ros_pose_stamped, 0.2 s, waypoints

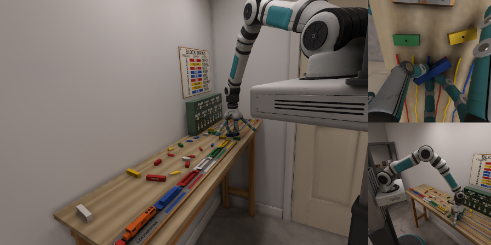R 575 -236 21, -1 0 -100, 86 -51 -1, 17, tips 0 -16 147, 112 -37 130, 10 14 147, -9 14 147, -113 -37 129. Base. Camera -109 619 370, 78 -57 -24, -60 -79 -9
pose: {position: {x: 0.5746, y: -0.2361, z: 0.0206}, orientation: {x: -0.868, y: -0.496, z: 0.002, w: 0.002}}
gripper: {position: 0.0169}
thumb: {thumb_x: 0.0000, thumb_y: -0.0158, thumb_z: 0.1470}
index: {index_x: 0.1124, index_y: -0.0368, index_z: 0.1295}
middle: {middle_x: 0.0099, middle_y: 0.0138, middle_z: 0.1467}
ring: {ring_x: -0.0094, ring_y: 0.0136, ring_z: 0.1470}
little: {little_x: -0.1126, little_y: -0.0365, little_z: 0.1294}
base: {forward: 0.0000, left: 0.0000, turn_left: 0.000}

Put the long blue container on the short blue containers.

pose: {position: {x: 0.5746, y: -0.2360, z: 0.0208}, orientation: {x: -0.868, y: -0.496, z: 0.002, w: 0.002}}
gripper: {position: 0.0001}
thumb: {thumb_x: 0.0000, thumb_y: -0.0143, thumb_z: 0.1465}
index: {index_x: 0.1132, index_y: -0.0369, index_z: 0.1288}
middle: {middle_x: 0.0074, middle_y: 0.0105, middle_z: 0.1466}
ring: {ring_x: -0.0068, ring_y: 0.0092, ring_z: 0.1468}
little: {little_x: -0.1120, little_y: -0.0360, little_z: 0.1301}
base: {forward: 0.0000, left: -0.0001, turn_left: 0.000}
